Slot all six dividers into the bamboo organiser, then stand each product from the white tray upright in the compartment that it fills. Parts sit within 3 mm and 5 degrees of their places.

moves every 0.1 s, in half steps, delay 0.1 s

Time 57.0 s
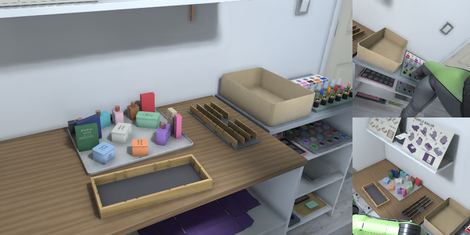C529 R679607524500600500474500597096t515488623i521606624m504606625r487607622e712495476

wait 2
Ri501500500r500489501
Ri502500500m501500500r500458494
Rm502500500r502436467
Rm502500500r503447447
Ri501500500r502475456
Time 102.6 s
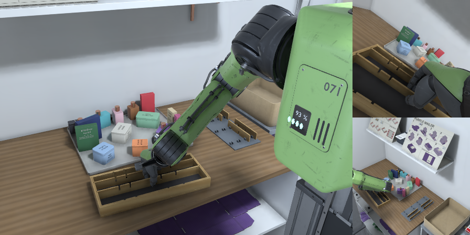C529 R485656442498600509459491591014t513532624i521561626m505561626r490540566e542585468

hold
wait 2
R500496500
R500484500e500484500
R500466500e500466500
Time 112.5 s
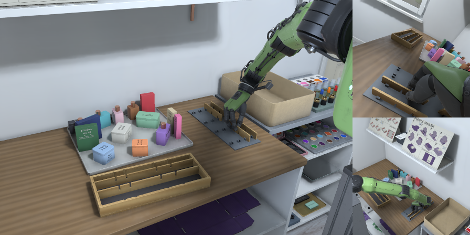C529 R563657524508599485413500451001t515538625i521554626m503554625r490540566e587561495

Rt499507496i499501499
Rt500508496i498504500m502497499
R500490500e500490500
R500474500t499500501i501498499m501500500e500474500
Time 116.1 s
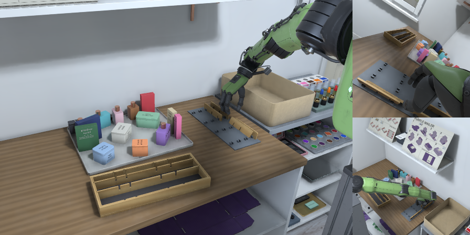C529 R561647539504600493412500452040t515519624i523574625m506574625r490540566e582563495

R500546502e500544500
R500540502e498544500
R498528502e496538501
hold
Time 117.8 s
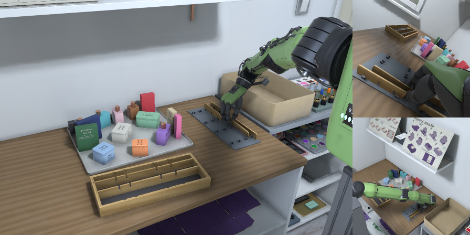C529 R561657539504600492412500452002t517541624i521560626m504557626r490540566e582576495

Rt498497500i500496499m500495498
Rt498499500i500494499m500495498
Rt498502500i500496499
Rt499505499i500498500m500497499
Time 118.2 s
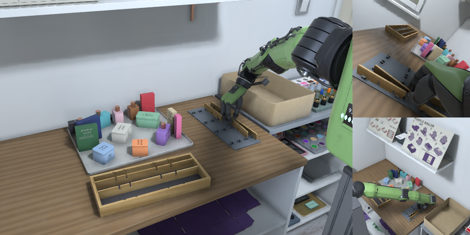C529 R561657539504600492412500452002t516536625i521554625m504552624r490540566e582576495

Rt499509498i501500500m500499499
Rt500512497i500501500
Rt500513497i500501500m500501500
Rt500513496i499500499m501500500
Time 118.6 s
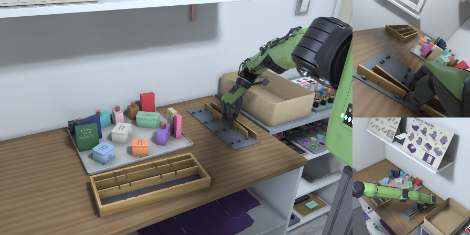C529 R561657539504600492412500452000t515538625i522555626m504553625r490540566e582576495

Ri499498498m501498499
hold
hold
hold
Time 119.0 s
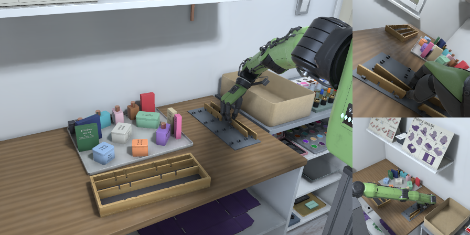C529 R561657539504600492412500452000t515542624i521558625m504556626r490540566e582576495

hold
R500494500
R500482500e500482500
R500464500e500464500
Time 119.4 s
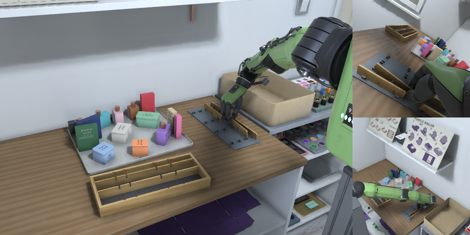C529 R561656539504600492413500452000t515542624i520558625m504556626r490540566e582576495

R500454498e500454500
R499454496e500454500
R500462498e502456500
R500476498e502472500
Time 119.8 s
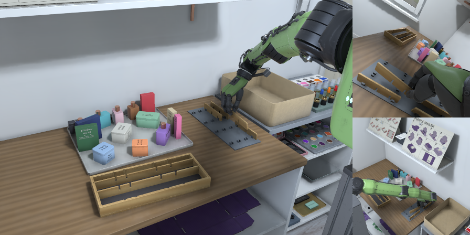C529 R560646539504600492412500452000t515542624i520558625m504556626r490540566e582567495

R502492500
hold
hold
hold
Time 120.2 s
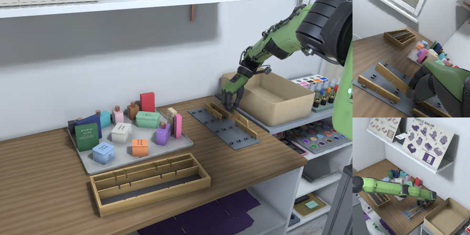C529 R561645539504600492412500452000t515542624i520558625m504556626r490540566e582564495

R500500498
R497502486498492509500
R497504474495484517500
R498506468496480519500
R498506470496482519500
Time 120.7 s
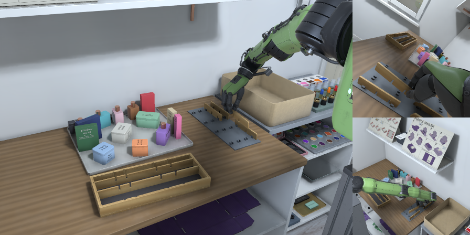C529 R560645537499600491415494447000t515542624i520558625m504556626r490540566e582566495

R500502480
R500500492499496504500
hold
hold
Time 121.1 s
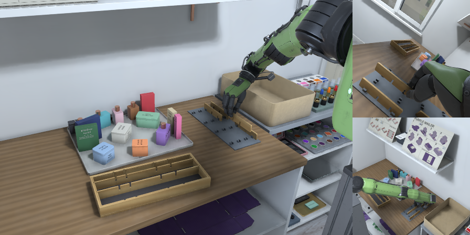C529 R559646532491599489421486440000t515542624i520558625m504556626r490540566e583568494

R500500500
R500508500e500510500
R500524500e500526500
R500534500e500538500
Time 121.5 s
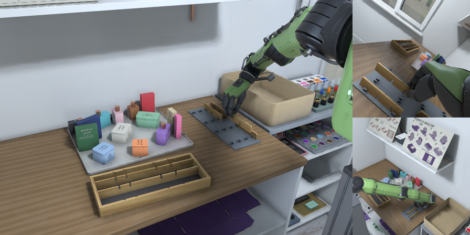C529 R559648532491599489421486440000t515542624i520558625m504556626r490540566e583568494

R500532502e500536500
R500520500e500522500
hold
R500498498
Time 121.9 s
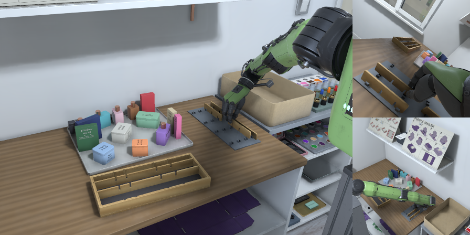C529 R559653532491599488421486440000t515542624i520558625m504556626r490540566e583575494

hold
R500500500
hold
R500504500
R500514500e500516500
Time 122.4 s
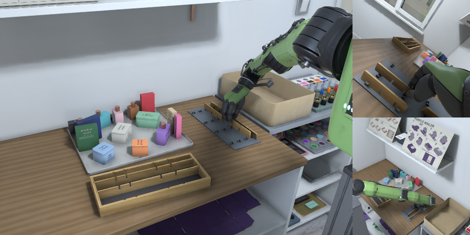C529 R559653532491599489421486440000t515542624i520558625m504556626r490540566e583575494

R500520500e500524500
R500516500e500520500
hold
hold
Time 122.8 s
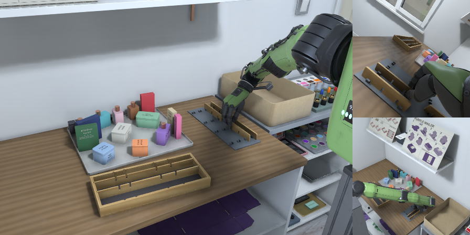C529 R559657532491599488421486440000t515542624i520558625m504556626r490540566e583578494

hold
hold
R500502500
hold
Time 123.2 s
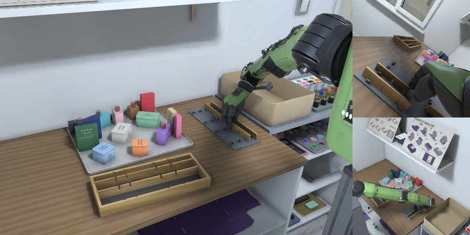C529 R559656532491599489421486440000t515542624i520558625m504556626r490540566e583578494

hold
hold
Rt498492500i500502500m500506500
Rt498488500i500503500m500508500
Rt498488499i500504500m500508499
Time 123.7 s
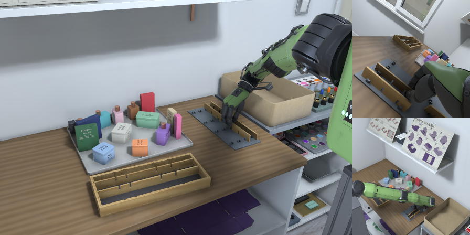C529 R559657532491599489421486440003t514540624i520559625m504558625r490540566e583578494

Rt499493500i500502500m500503500
Rt500501500i501500500m500499500
Rt500504501i500499500m500497501
hold
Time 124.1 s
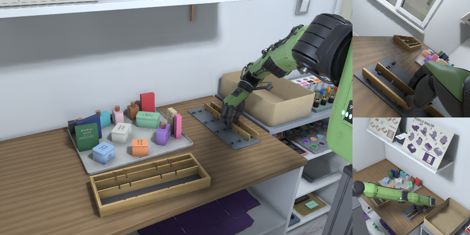C529 R559657532491599489421486440015t513532624i521561625m504563625r490540566e583578494

hold
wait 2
Rm500500499
R500492500
R500480500e500482500
